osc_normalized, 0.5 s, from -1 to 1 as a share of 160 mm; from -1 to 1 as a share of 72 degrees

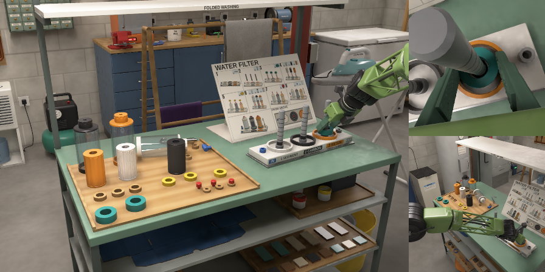R 1195 -328 61, 64 6 -77, 9 -100 0, 51. Base. Camera 63 578 592, 86 -33 -38, -36 -93 0

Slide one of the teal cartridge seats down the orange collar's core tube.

[0.000, 0.000, -0.049, 0.000, 0.000, 0.000, 0.20, 0.000, 0.000, 0.000]
